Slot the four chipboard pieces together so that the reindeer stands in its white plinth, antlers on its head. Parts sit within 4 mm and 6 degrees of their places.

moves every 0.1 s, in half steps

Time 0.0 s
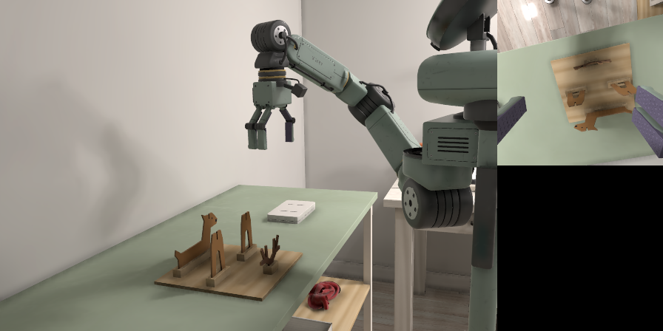C509 R514532527500600500441500419120e581514570

hold
B501498500
B503492500
B505484500
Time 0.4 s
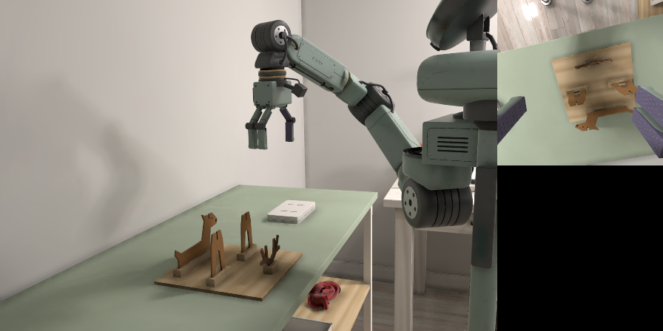C509 R514532528500600500441500419120e581514572

B508476500
B510469500
B512464500
B513461501
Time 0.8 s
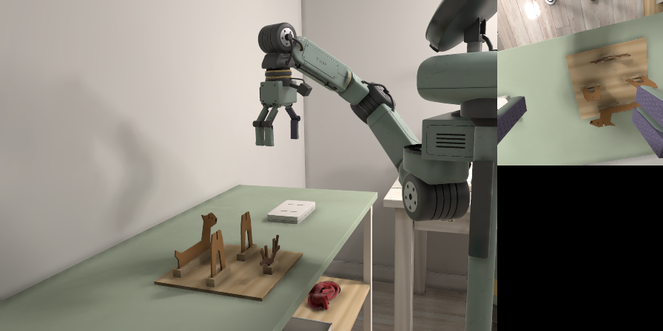C509 R518532540500600500441500419120e585514584

B514461501
B513462500
B512465500
B510469500
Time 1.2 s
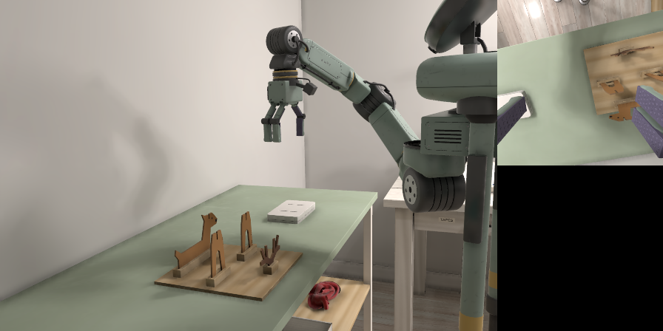C509 R523532556500600500441500419120e590514600

B508475500
B506482500
B504490500
hold
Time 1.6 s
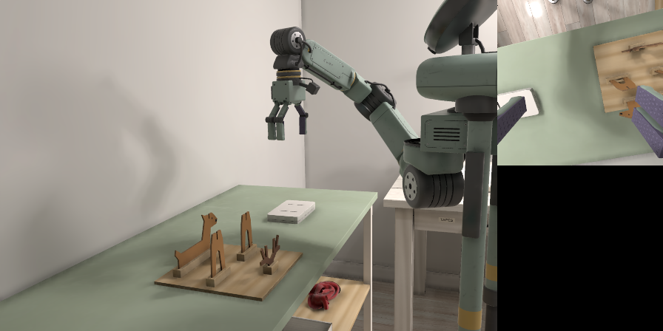C509 R526532565500600500441500419120e593514608

hold
hold
hold
hold
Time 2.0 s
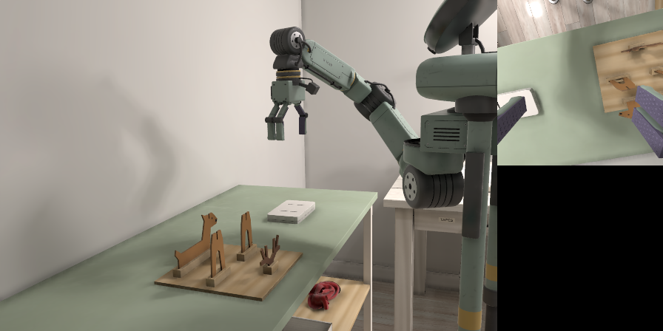C509 R526532564500600500441500419120e592514608

hold
R494504496500512500460
R488510493500524500460
R483520489500532500460
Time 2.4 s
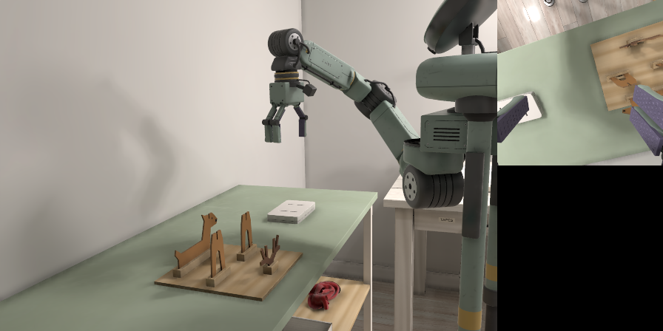C509 R524533564500600500432500427113e593513607

R475526485500536500460
R467532480500538500460
R461536478500538500460e474498493
R459542476500538502460e462512498
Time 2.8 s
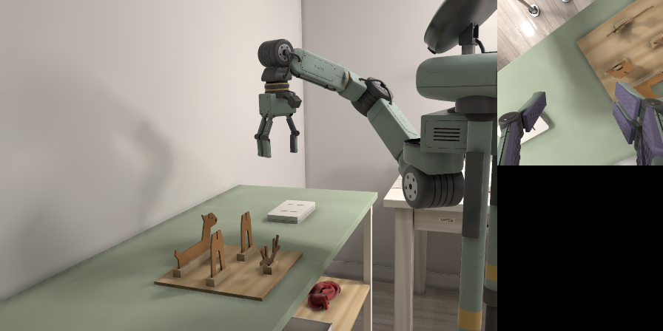C509 R517541559500600500415500448078e589511605

R459542474500538502460e452524501
R459542474500538500460e452526501
R457544474500540500464e456518496
R457544476500540502500e454524497
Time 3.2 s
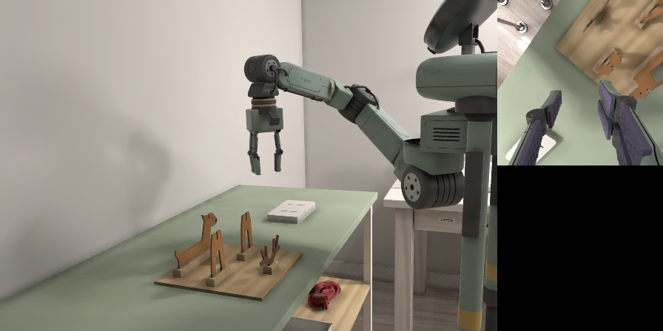C509 R509550554501600501403501474041e579515605

R459542476500540502500e458524496
R461544476498538500500
R461546476500538500500
R463546478500540502500e462522494
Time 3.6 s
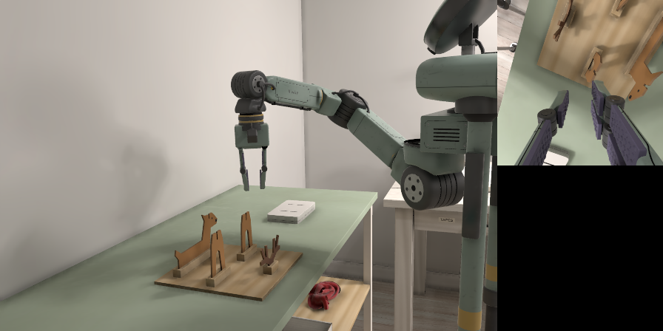C509 R501558549501600500400501498028e571518603

R465546478500540502500e460532498
R473544482500538502500
R481536487500538500500
R488524493500534500500
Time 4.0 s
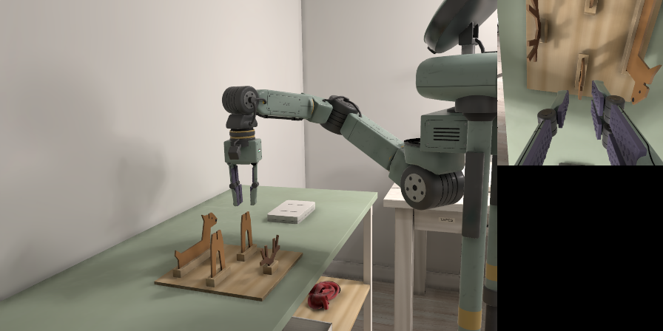C509 R495567546501600500404500527028e565522601

R494516498500528502500e494510502
R498508498500516502500e496514504
hold
R500500500
hold
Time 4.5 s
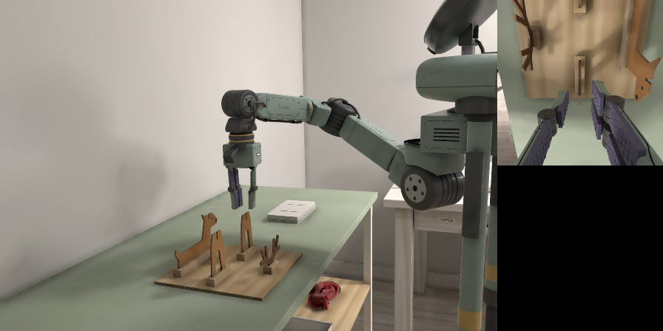C509 R495569545500600500408500539028e564523602

R500502502
R500514500
R502530500500500500490
R502542500
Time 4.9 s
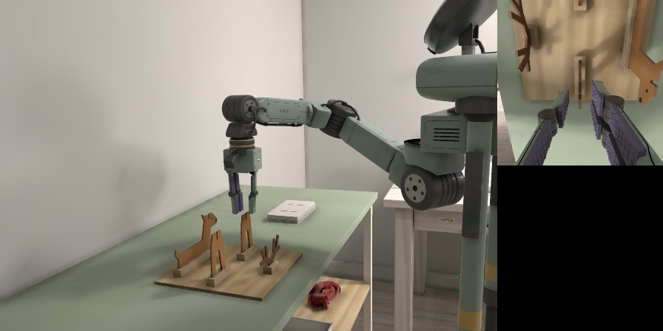C509 R495573545500600500408500539026e564525602

R500544500
R500534500
R500524500
hold
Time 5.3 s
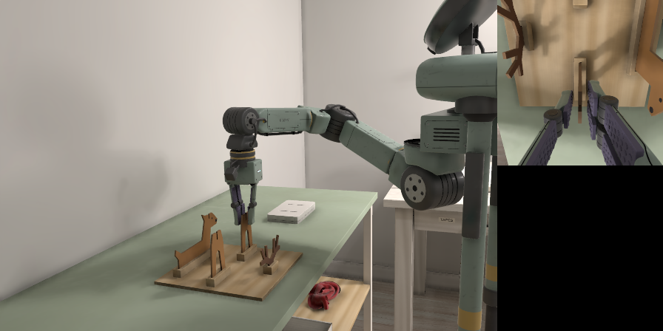C509 R495580545500600500408500539018e563528604

R500504500
hold
R500500500500500500482
R500500500
hold
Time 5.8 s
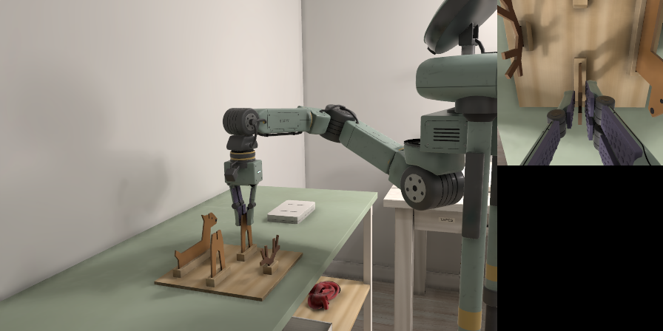C509 R495580545500600500408500539009e563528604

hold
hold
hold
hold
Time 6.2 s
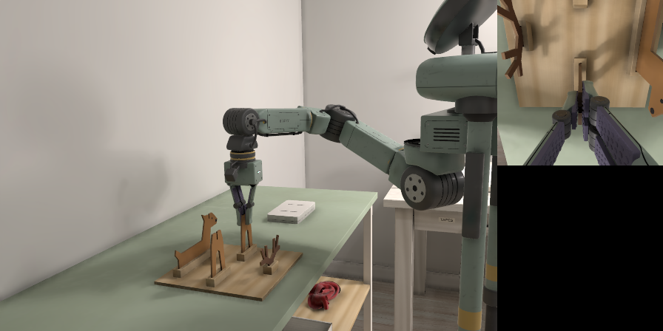C509 R495580545500600500408500539004e563528604

hold
hold
hold
R500490500
R500478500
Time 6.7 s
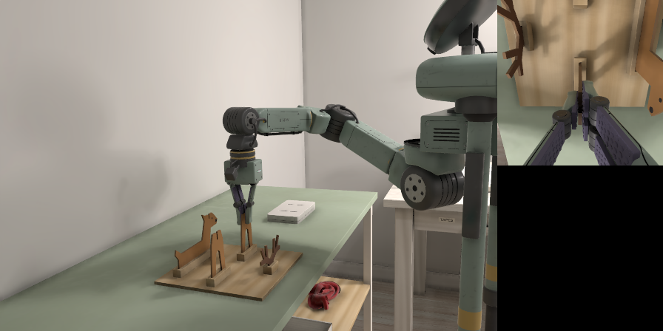C509 R495580545500600500408500539003e563528604

R500464500
R502454502
R509454521500508500500
R516460545500518500500
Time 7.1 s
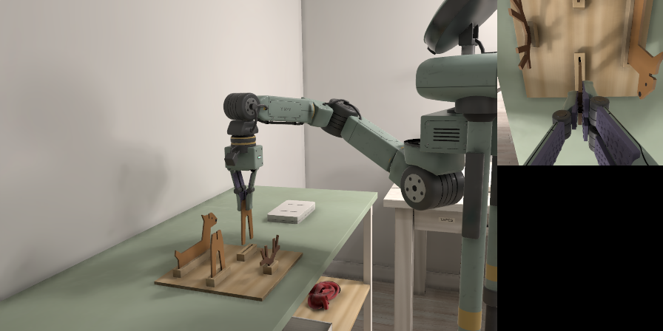C509 R496570548500600500410500543003e565524603

R526470574500528498500
R535476592500534498500
R538482602500538500500
R540486604500540500500
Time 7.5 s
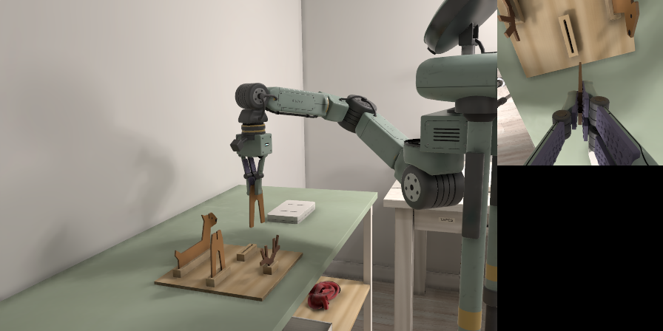C509 R503565567500600500423500564003e579522609

R538490604500540500500
R538492604502538500500
R538494604502538498500
R538496604500540498500
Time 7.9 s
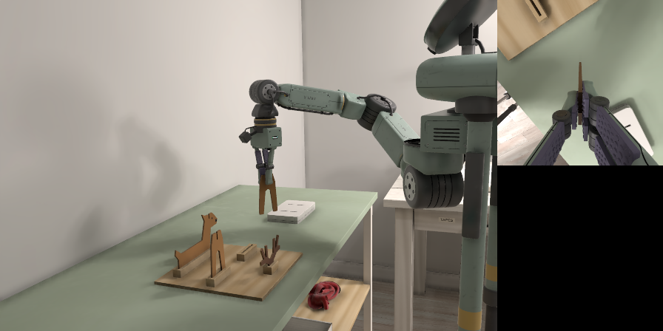C509 R511563589500600500444500583003e595522613

R538498602500540500500
R540498606502540500500
R540498604502538500500
R538500604500538498500
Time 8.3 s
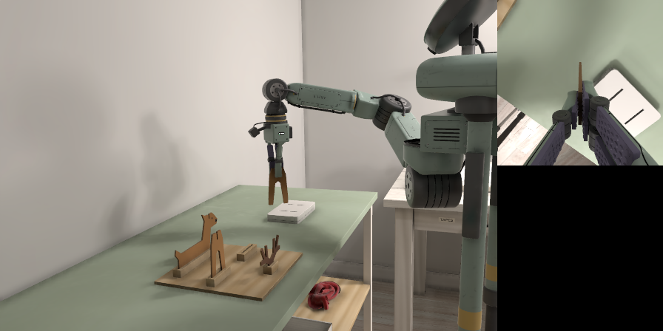C509 R520563611500600500470500596003e607523614

R538502604500538500500
R538502604502538500500
R540504606502540500500
R538506604502540500500
